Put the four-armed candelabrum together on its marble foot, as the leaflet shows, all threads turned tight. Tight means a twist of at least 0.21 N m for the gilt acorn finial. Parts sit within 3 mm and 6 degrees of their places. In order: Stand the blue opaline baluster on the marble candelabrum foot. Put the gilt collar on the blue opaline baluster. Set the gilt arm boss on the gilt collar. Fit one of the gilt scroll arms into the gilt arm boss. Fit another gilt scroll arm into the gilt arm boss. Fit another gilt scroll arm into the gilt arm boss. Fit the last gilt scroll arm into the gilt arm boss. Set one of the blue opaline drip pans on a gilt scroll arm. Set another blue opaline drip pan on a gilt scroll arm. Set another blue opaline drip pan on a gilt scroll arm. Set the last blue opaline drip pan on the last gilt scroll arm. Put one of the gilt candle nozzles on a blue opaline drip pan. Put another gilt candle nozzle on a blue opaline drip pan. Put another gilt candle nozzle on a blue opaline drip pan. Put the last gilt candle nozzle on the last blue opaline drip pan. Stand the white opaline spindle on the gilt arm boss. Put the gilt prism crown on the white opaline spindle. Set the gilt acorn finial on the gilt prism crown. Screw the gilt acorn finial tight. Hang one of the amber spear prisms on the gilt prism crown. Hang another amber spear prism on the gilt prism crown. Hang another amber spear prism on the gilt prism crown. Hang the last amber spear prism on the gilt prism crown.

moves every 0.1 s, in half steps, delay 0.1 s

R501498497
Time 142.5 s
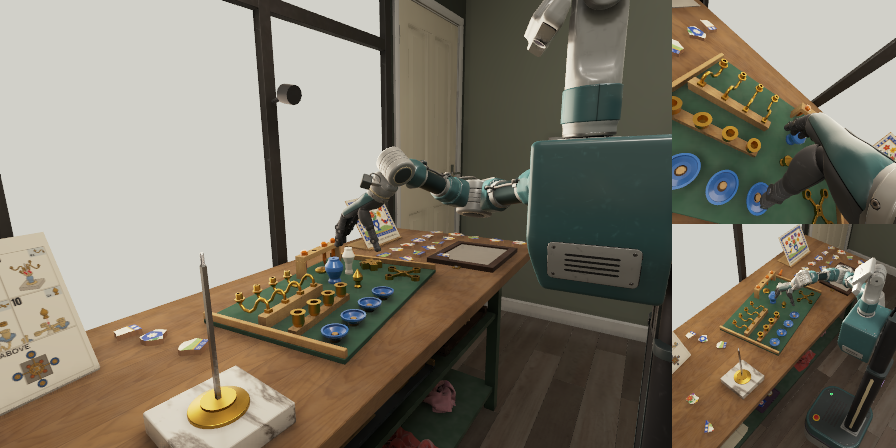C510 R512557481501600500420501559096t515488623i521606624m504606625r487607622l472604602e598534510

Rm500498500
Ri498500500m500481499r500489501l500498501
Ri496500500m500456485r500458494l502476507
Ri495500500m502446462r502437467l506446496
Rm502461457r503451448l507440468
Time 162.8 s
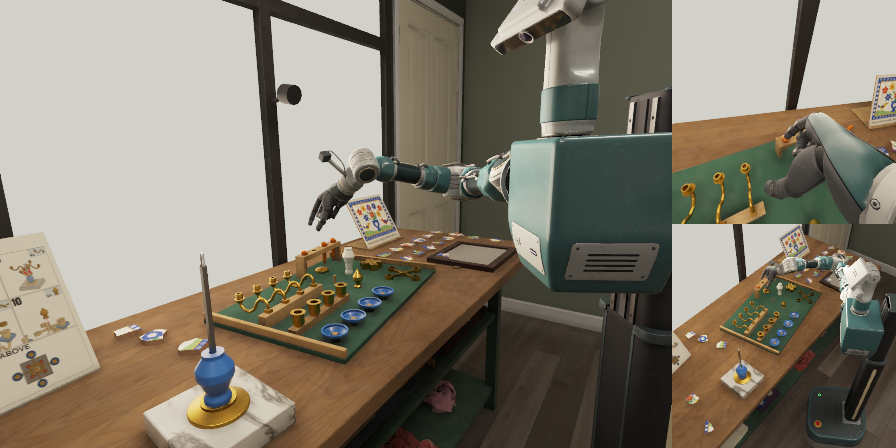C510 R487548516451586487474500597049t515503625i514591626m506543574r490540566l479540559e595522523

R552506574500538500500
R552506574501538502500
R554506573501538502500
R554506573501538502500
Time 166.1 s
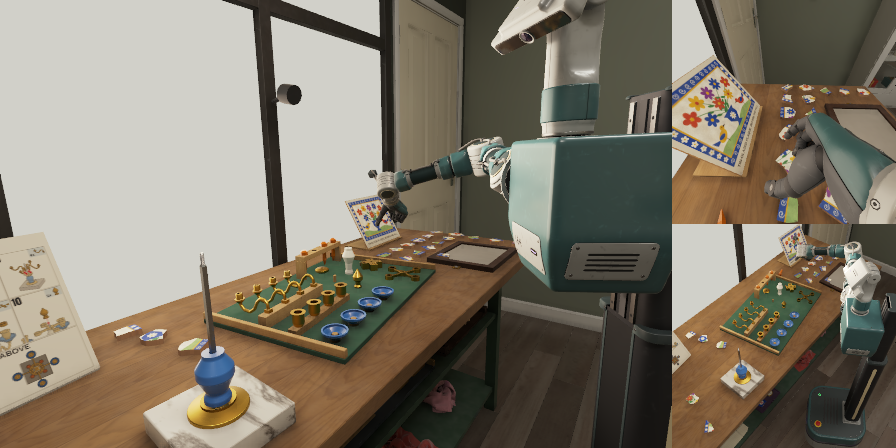C510 R548565600470583547583499555049t515503625i514591626m506543574r490540566l479540559e610505521

B510518500
B516528500
B521536500
R498496496 B526543499
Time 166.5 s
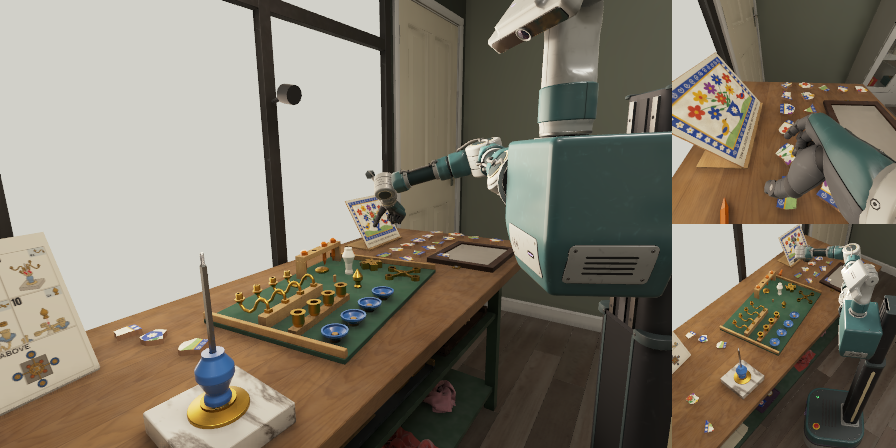C510 R542565592469583547583499555049t515503625i514591626m506543574r490540566l479540559e603505512

B529549499
B532554499
B533557500
B534558500
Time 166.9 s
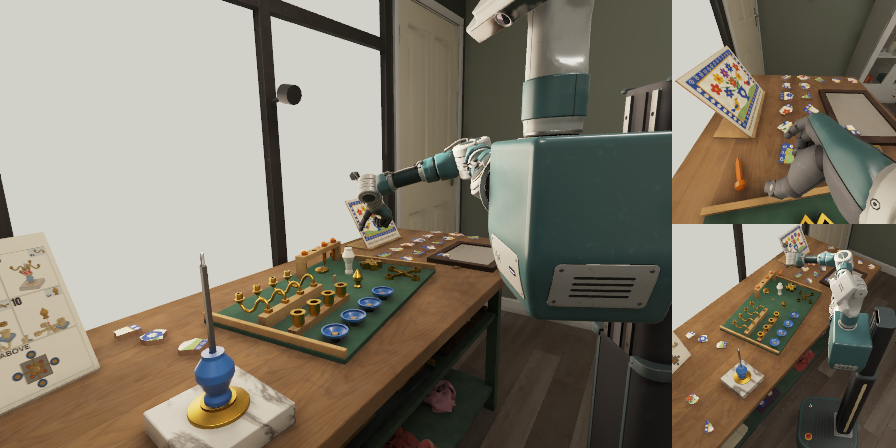C510 R526565573470583547584499555049t515503625i514591626m506543574r490540566l479540559e586505492

B534558499
B533556499
B531554499
B529549499
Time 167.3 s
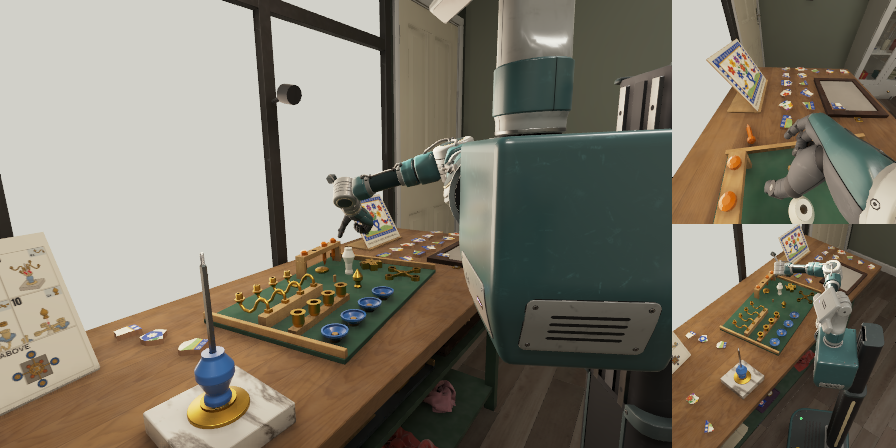C510 R507565551470583548584499555049t515503625i514591626m506543574r490540566l479540559e567505470

B526543499
B521536500
B516529500
B511520500
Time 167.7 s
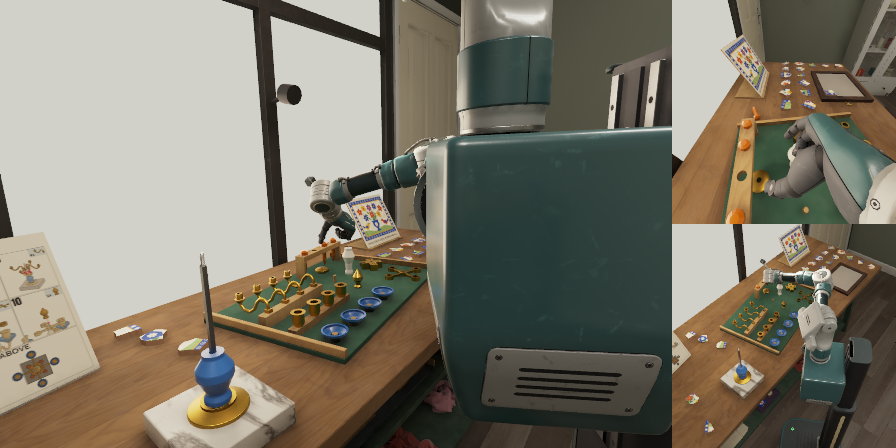C510 R494565535470583548584499555049t515503625i514591626m506543574r490540566l479540559e555505455

B506510499
hold
hold
hold
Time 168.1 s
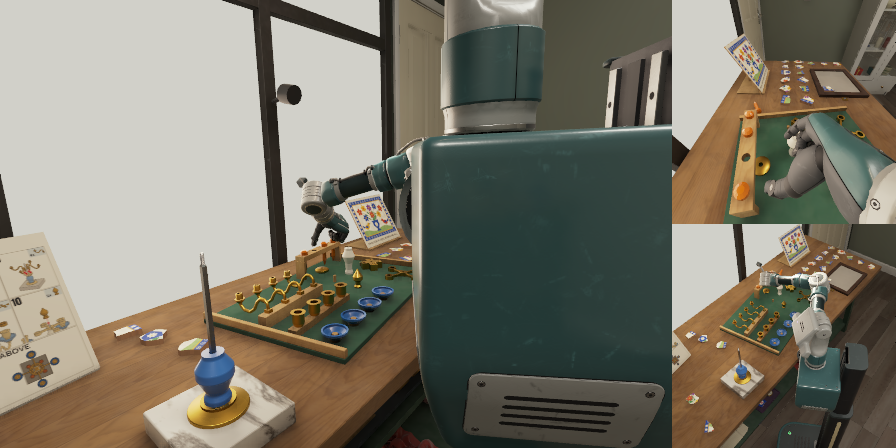C510 R492565532470583548584499554049t515503625i514591626m506543574r490540566l479540559e554505453

hold
hold
hold
hold
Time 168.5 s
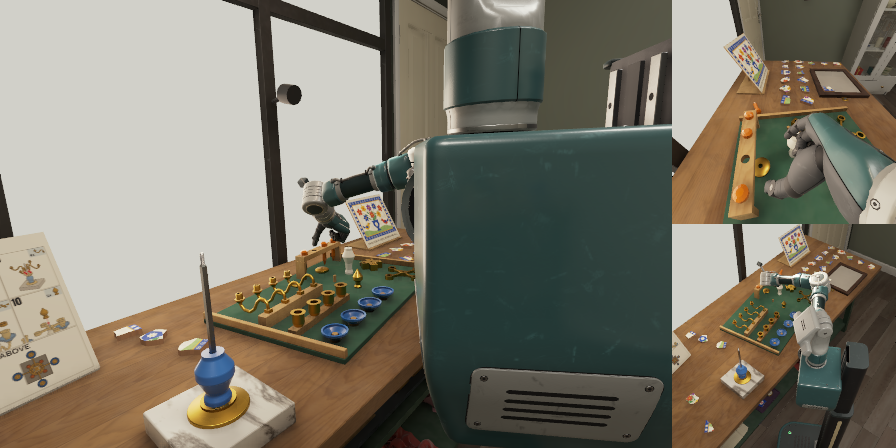C510 R492565532470583548584499554049t515503625i514591626m506543574r490540566l479540559e554505453

hold
R489470492t500504500i500496500
R474450484
R459476465i500496500
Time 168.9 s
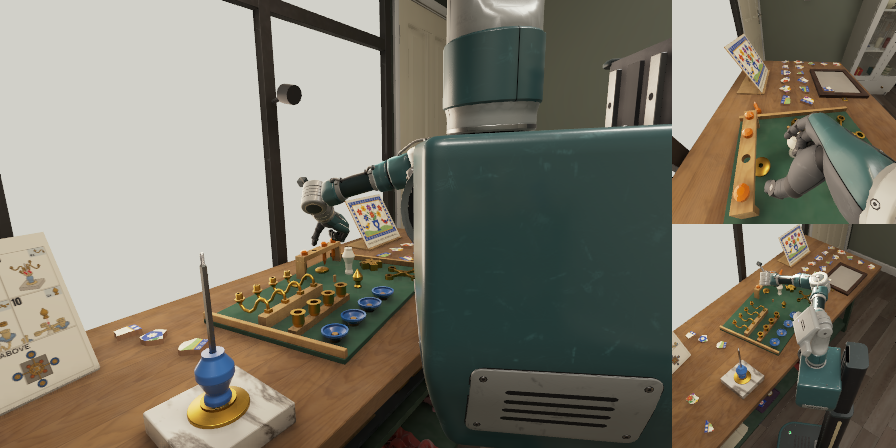C510 R490561531470583548584499554046t515505625i515588626m506543574r490540566l479540559e553506453

R455522453t500503500i501496500
R483562477t501516499i502484499m500500498r500500498l500500499
R518584513t500501500i500498500m500500501r499500500l500499500
R531586547i500505500m500500501r500500501
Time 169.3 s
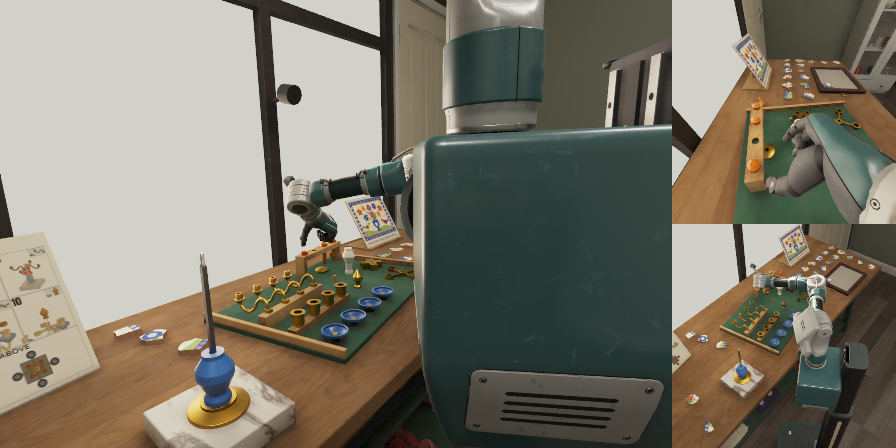C510 R484568526470583548584499554030t515515624i516577625m506544573r490540565l478540559e550511454

R526576563i499508500r500500501
R513560559
R504544543
R502520521
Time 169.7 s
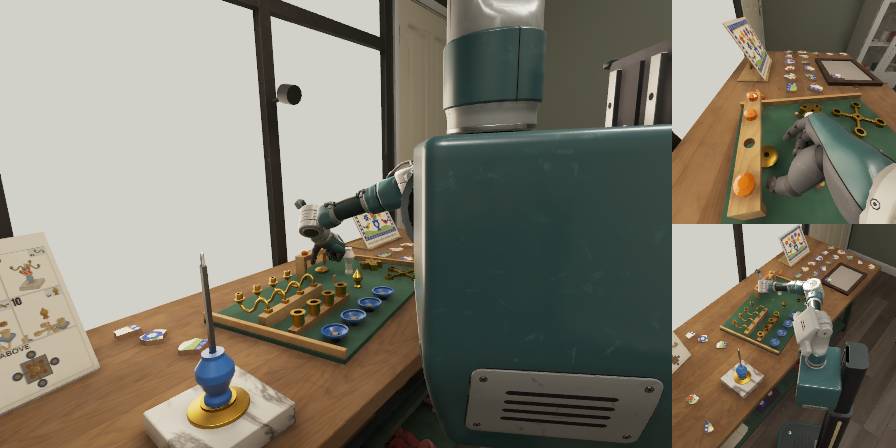C510 R488584539470583547584499555041t515509625i515585625m506543574r490540566l478539559e545520455

R503502505
hold
hold
hold
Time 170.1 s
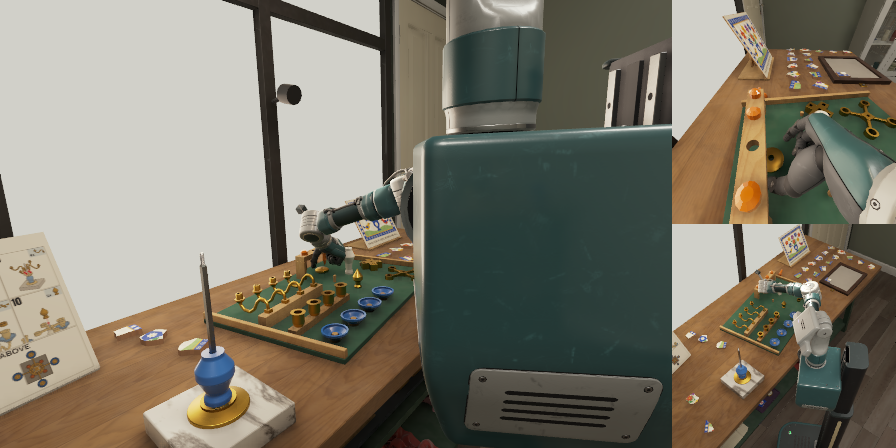C510 R488585541470583548584499555041t515509625i515585625m506543574r490540566l478539559e544521455

hold
R497510506
R494522514501500502500
R490528515
R492524511
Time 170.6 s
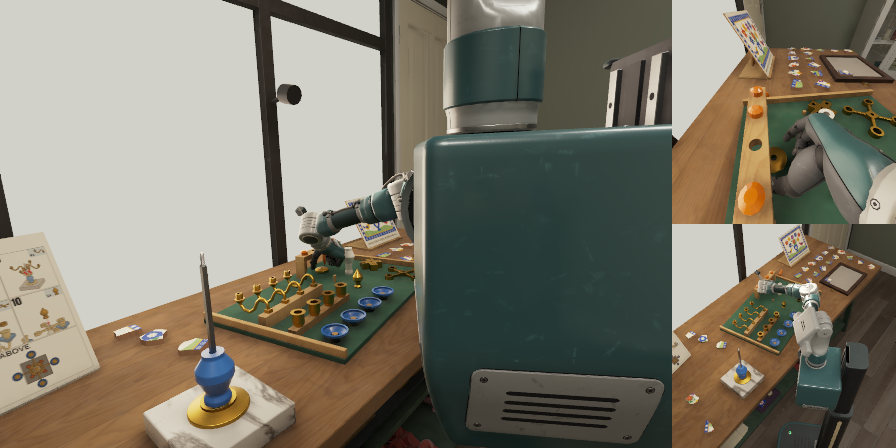C510 R487588543469582548584500555041t515508625i515585625m506543574r490540566l478539559e541526454

R496514505
hold
hold
Rt500504500i500497500
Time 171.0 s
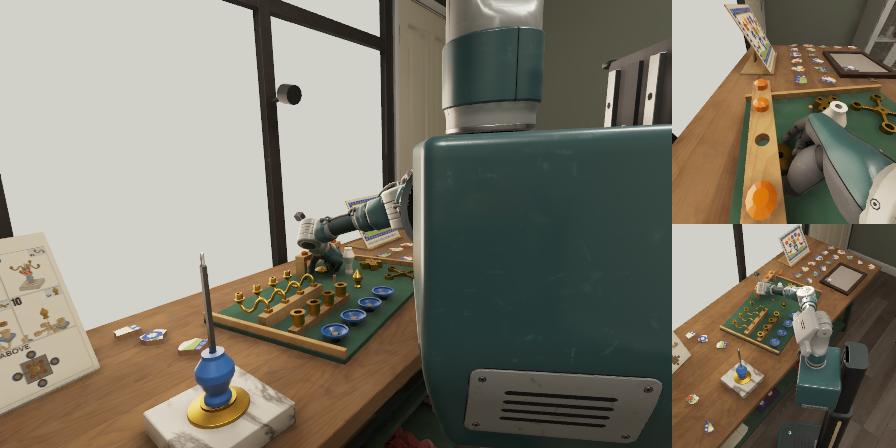C510 R486591544469582548584500555041t515508625i515585625m506543574r490540566l478539559e539528454

Rt500510500i500491500
Rt500513500i500488500
Ri500489500
Rt499500500i500499500
Rt500503499i501494499m500500499r500500499
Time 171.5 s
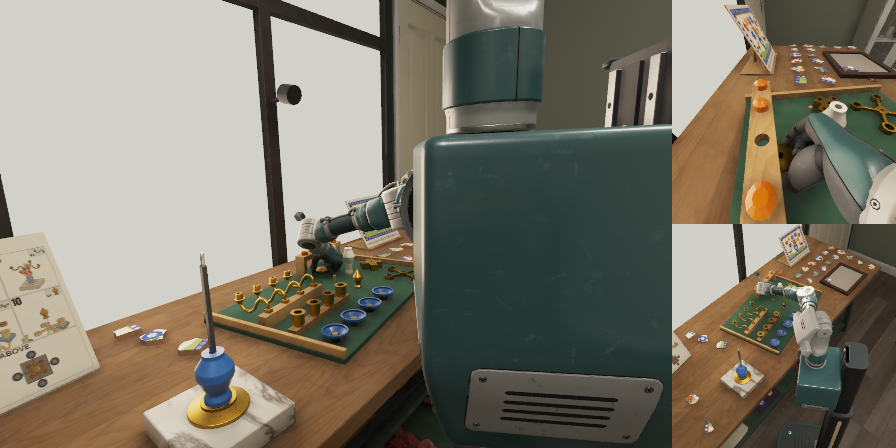C510 R486591544469582548584499555027t516517625i515576625m506543574r490540566l478539559e539528454

Rt500510498i501488498m500500497r500500497l501501498
Rt501515497i502484497l501501497
Rt501515497m500500497r500500497
Rt501518496i502482496m500500497r500500497l501500498
Rm500500497r500500497l500500498
Rt501517497m500500497r500500497l500500498
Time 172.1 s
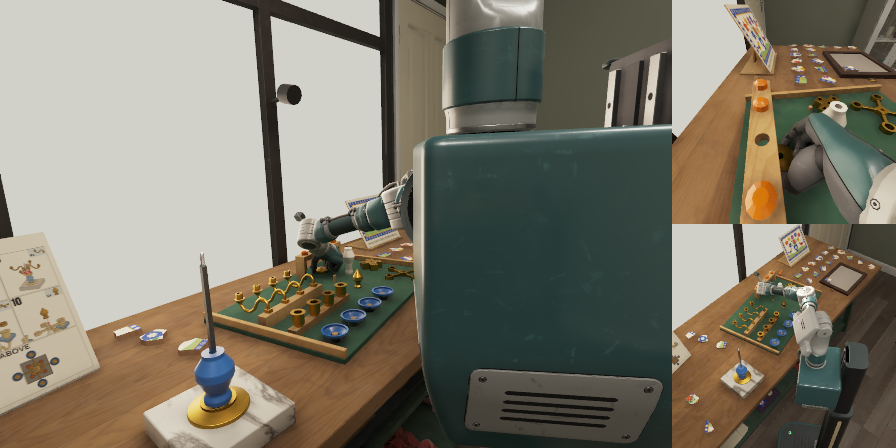C510 R486591544469582548584499555025t516519624i515574625m506544569r490540561l479540555e539528454

Rm500500497r500500497l500500498
R502496495
R498496488m500500497r500501498l500501498
R498498479
R496498475
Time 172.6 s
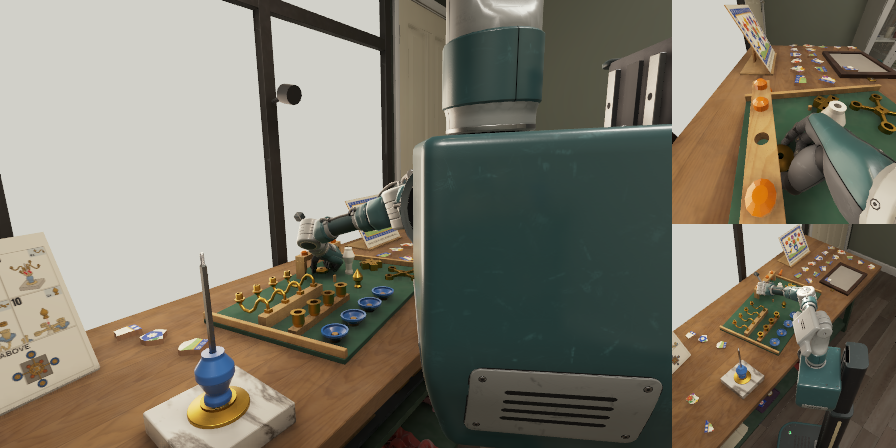C510 R486591543469582548584499555025t516519624i515574625m506544565r490541558l479540552e540527454

R497498477m500501498r499501499l500501499
R499498485
hold
Rr500501499
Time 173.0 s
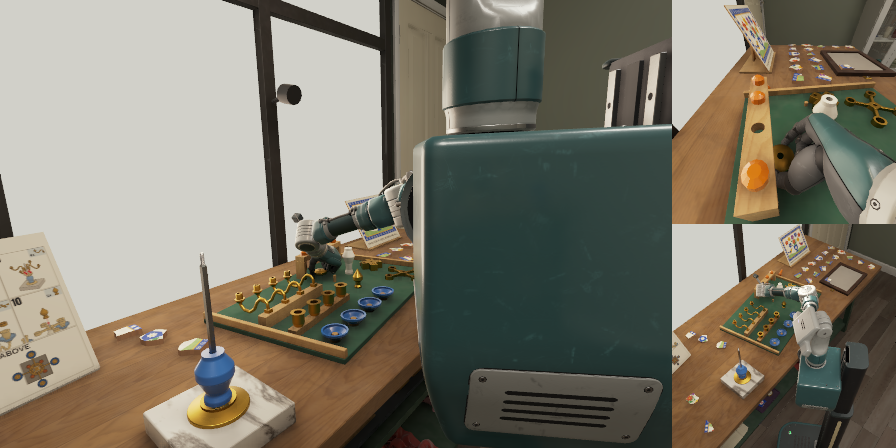C510 R485591540469582548584499555026t516519624i515574625m506545563r490542556l478542551e541526454

hold
Rt501513498i501486498
Rt500504499i500495499
Rt500499500i500501500r500499500
R503498496t500499500i500502500
Rt500499500i500502500
Rt500498500i500502500
Rt500495500i500506500m500500502r500500502l500499501
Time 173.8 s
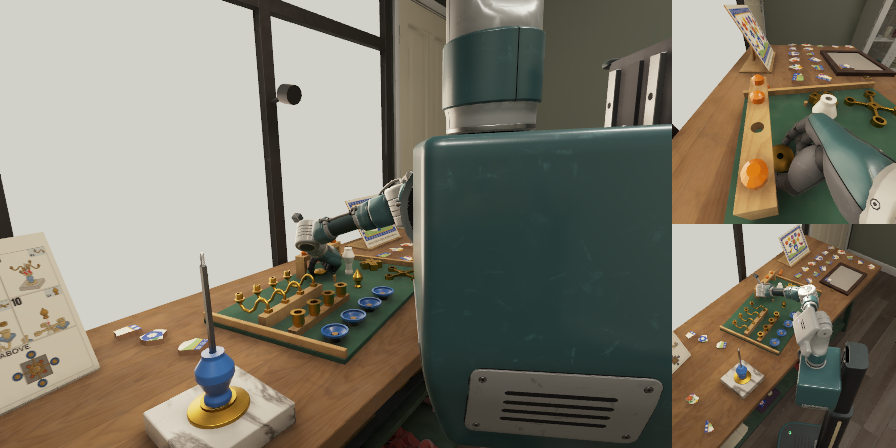C510 R485591539469582548584499555030t515516624i515576625m506545563r490541556l478542551e541526454

R501498497t500493500i500509500m500499506r500499504
Rt500495500i500509500r500499503l501498505
Ri500507500m500500506r500499506l501499504
Ri500503500m500500506
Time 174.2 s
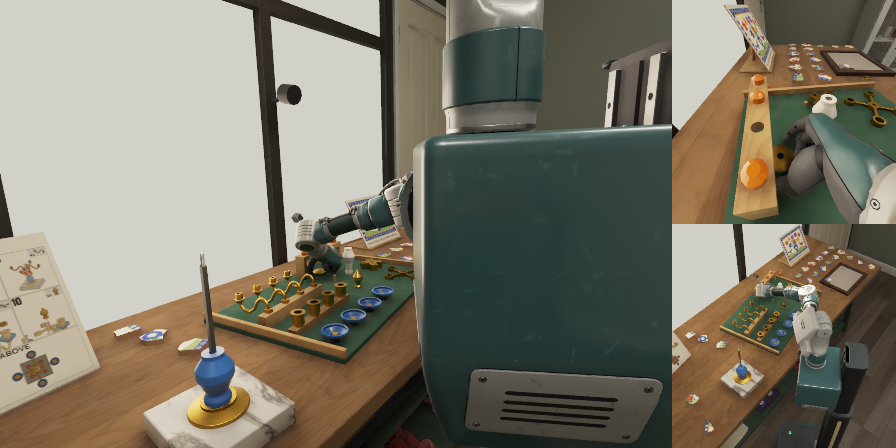C510 R485591540469582548584499555041t515510624i515587625m506544569r490540561l479539555e541526454

Ri500498500r500500504l500500502
hold
Ri500497500m500500501r500500502l500500502
hold
Rl500500502
hold
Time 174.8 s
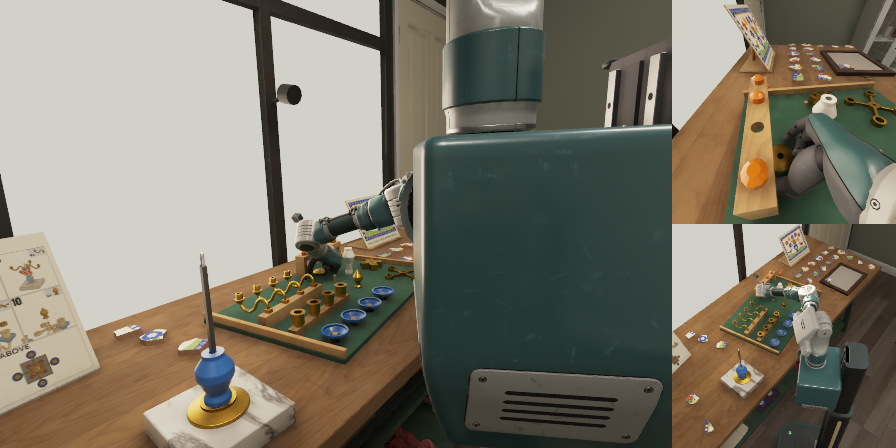C510 R485591539469582548584499555040t516509624i515584625m506544574r490540566l478539559e541526454

Re501522497
Re503534494
Rl501500500e503532494
Re503534492
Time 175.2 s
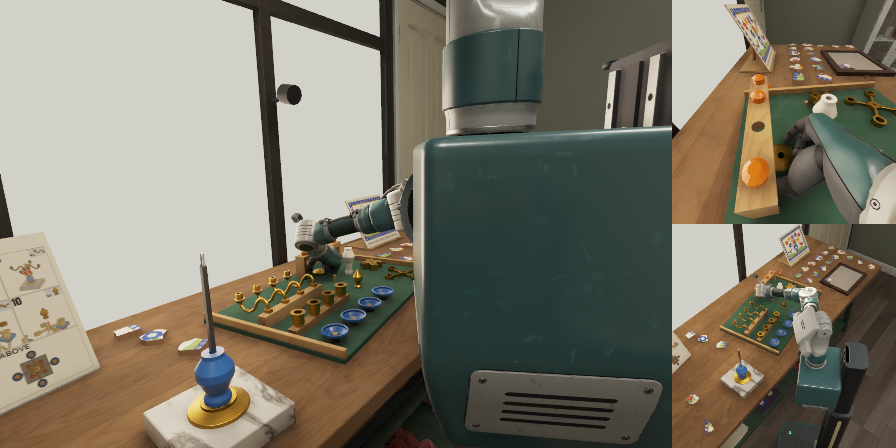C510 R485591540469582548584499555040t515509624i515584625m506544574r490540566l478539559e542530453

Re502542490
Re500550487
R504498498e499552485
Re495554482
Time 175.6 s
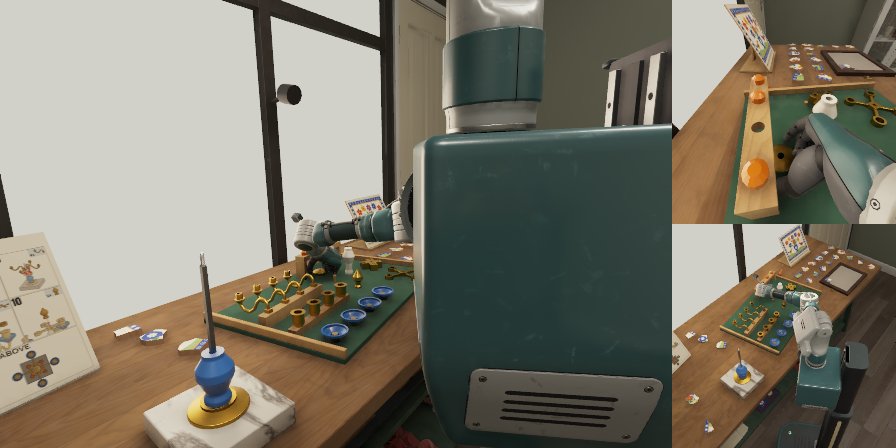C510 R485591539469582548584500555040t515509624i515584625m506544574r490540566l479539559e543539451

R504498498e490556481
Re486558478
Re481558476
Re474556473
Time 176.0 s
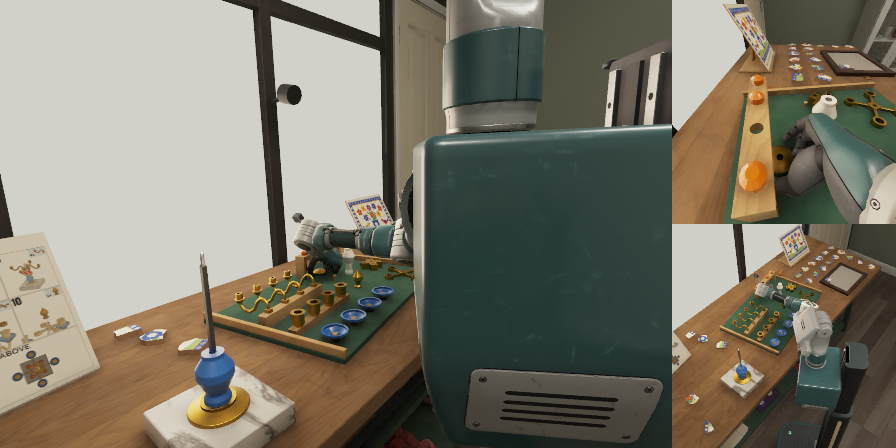C510 R485591540469582548584500555040t515509624i515584625m506544574r490540566l479539559e541551447

R503500496e470552473
Re465550471
Re459546469
Re455540470
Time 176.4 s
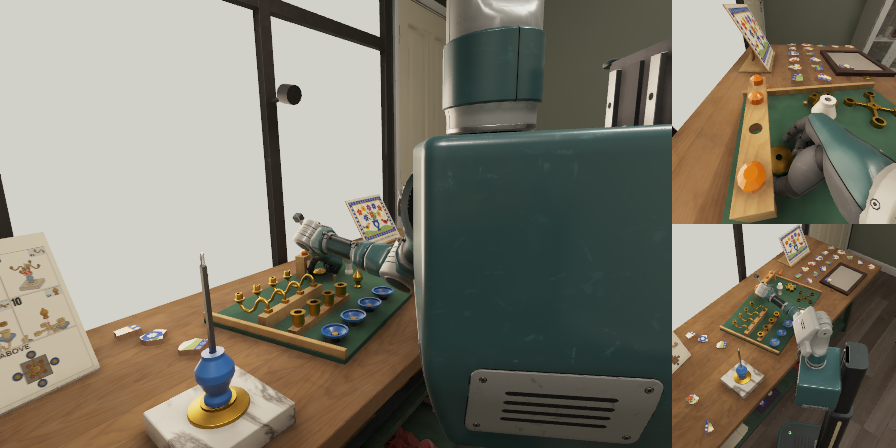C510 R485591540469582548584500555040t516509624i515584625m506544574r490540566l479539559e534562440

Re464526478
hold
R501500497t499500500
Ri499500500
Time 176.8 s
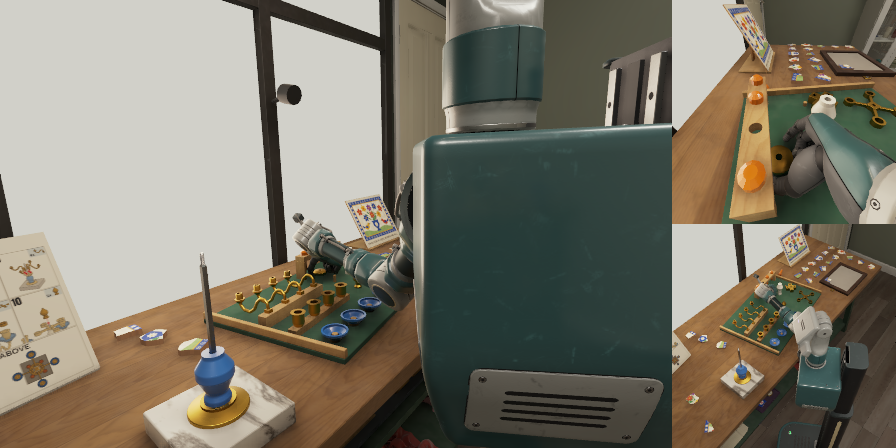C510 R485591540469582548584499555040t516509624i515584625m506544574r490540566l479539559e530565437

Rt499501500
R501498497t499500500i499502500
R507482487
R514460479t499499500
R517446476495492496500
R516444478489482492500i501499500
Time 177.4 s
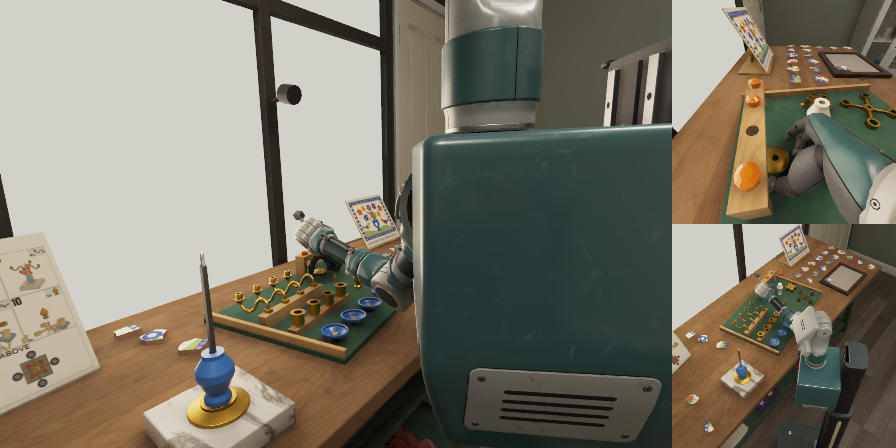C510 R487586537469582547583499555041t515509624i514586625m506544574r490540566l479539559e534566437

R508454489485474490500
R496468502486472487500
R486492516486472487500
R480516526486472487500
